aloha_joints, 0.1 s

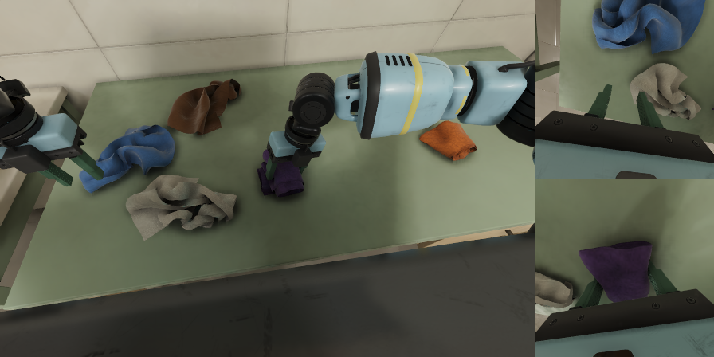R joints 115 33 -102 103 90 -68 59, 481 -94 826, -3 19 -98, 17 -97 -19, 71. L joints 111 62 -78 115 89 -97 59, 457 306 933, 0 0 -100, 11 -99 0, 45. Torso joints 391. Base. Head -8 58. Camera 188 -10 1280, 52 -7 -85, -14 -99 0
[1.934, 1.082, -1.355, 2.014, 1.560, -1.686, 1.037, 0.41, 2.005, 0.569, -1.777, 1.795, 1.568, -1.183, 1.036, 0.65, 0.391, 0.000, 0.000, 0.000, -0.140, 1.014]

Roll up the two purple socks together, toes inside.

[1.934, 1.082, -1.355, 2.014, 1.560, -1.686, 1.037, 0.41, 2.002, 0.574, -1.778, 1.793, 1.566, -1.181, 1.030, 0.58, 0.391, 0.000, 0.000, 0.000, -0.139, 1.012]
